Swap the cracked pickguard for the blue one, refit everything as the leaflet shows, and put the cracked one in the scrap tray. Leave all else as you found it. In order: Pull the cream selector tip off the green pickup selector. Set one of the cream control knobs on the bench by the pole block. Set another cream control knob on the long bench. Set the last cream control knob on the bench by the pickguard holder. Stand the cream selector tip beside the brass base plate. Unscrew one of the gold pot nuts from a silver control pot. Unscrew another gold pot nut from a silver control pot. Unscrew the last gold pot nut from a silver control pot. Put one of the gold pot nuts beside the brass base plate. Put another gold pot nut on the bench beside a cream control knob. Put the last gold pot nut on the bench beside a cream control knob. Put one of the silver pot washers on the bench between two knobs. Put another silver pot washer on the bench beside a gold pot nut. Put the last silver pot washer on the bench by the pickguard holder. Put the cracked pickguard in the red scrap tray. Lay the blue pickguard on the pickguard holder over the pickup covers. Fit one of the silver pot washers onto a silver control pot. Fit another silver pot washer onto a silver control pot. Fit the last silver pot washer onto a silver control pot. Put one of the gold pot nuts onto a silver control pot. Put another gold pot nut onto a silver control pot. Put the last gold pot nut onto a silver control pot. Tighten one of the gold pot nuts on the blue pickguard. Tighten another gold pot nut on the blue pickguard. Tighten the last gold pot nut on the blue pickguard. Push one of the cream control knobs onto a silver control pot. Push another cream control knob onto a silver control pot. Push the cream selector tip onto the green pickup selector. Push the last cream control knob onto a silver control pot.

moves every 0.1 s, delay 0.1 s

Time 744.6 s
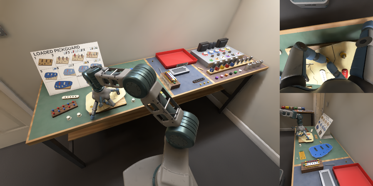C546 R451653377505599509415500553006t500488628i624500638m500513627r376500638e505567334 E487547

Rt500500499i499500501m500500499
Rt500501498i495500504m500498497r503500502
Ri493500506r505500505
Rt500502499m500496498r507500506
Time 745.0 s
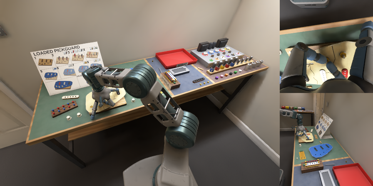C546 R451653377505599509415500553006t500488627i621500641m500513627r378500640e505567334 E487547

Ri493500505m500496498r507500505
Rt500502498i493500505m500496497r507500505
Rt500503498i493500505m500495496r507500505
Ri493500505r507500505
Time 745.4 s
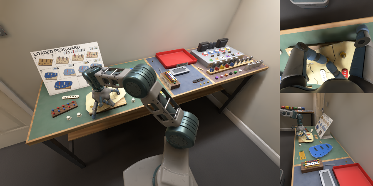C546 R451653377506599510415500553006t500488627i613500647m500513627r385500645e505567334 E487547

Ri504500497r495500496
Ri505500497r495500496
Ri505500497
Ri504500497r496500496
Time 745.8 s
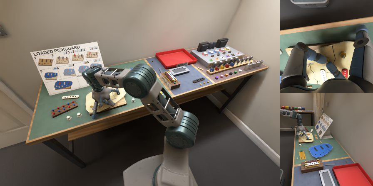C546 R451653377506599510415500553006t500488627i616500645m500513627r381500642e505567334 E487547

Ri502500499r496500496
Rr496500496
Ri502500499r498500498
hold
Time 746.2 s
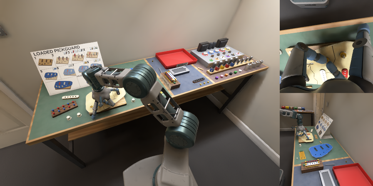C546 R451653377505599509415500553006t500488627i618500643m500513627r377500638e505567334 E487547

hold
hold
R500499500
R500497500
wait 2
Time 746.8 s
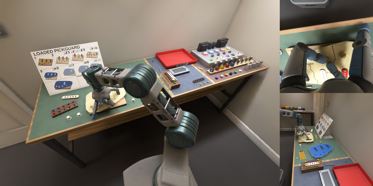C546 R451652377506599509415500553006t500488628i618500643m500513627r377500638e505566334 E487547

hold
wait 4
R501491500
R504483501500499500500
R519485503500497500500
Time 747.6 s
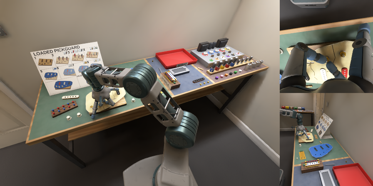C546 R451649377505599510415499552006t500488628i618500643m500513627r377500638e507565333 E487547

R536492505500496500500
R549497507500495500500
R554499507499493500500
R556500507499492500500e542491494
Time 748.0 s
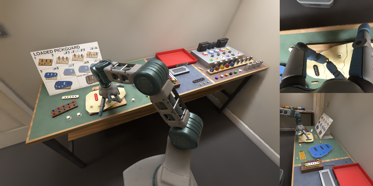C546 R468646379505599510411499546006t500488628i618500643m500513627r377500638e522559331 E487547

R557500508500492500500
R556500508500491500500
R555500507500491499500
R556500508500491499500
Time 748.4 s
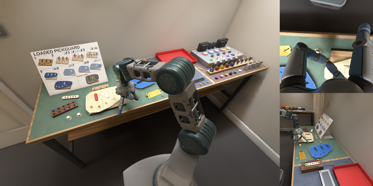C546 R492647382503599510406499534006t500488628i618500643m500513627r377500638e539555327 E487547

R556501508500492500500
R554506508500492500500
R549512507500493500500
R532523504500495499500
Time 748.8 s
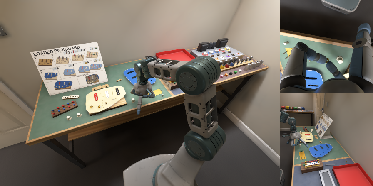C546 R516648385501599511402499521006t500488628i618500643m500513627r377500638e552553324 E487547

R515530502500496499500
R504527501e498509507
R501517500
R500508499
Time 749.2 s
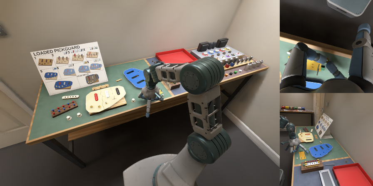C546 R523659386502599511401500517006t500488628i618500643m500513627r377500638e552556327 E487547

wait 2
Rt500502498i501500499m500496497
R499500500t500501499m500499499
Rt500499500i499500500m500501500
Rt500497500i499500500m500504500
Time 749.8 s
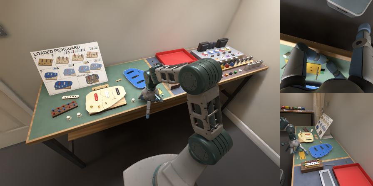C546 R522660386502599511401500517006t500488627i619500643m500513627r377500638e551556327 E487547

Rt500494500m500506500
Rt500493500i503500498m500506500r499500500
hold
Ri504500497
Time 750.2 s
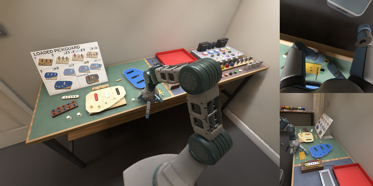C546 R522660386502599511401500517018t500482627i619500642m500518627r376500638e551556327 E487547

Ri503500497
Ri503500497
hold
R500499500
R500498500
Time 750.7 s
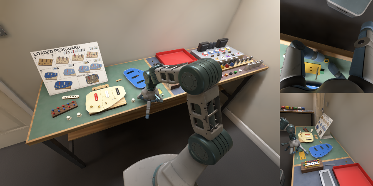C546 R522660386502599511401500517020t500480627i624500639m500519627r376500638e551556327 E487547

R500490500500499500500
R499481500500498500500
R492470499499492500500
R482465496498484500500
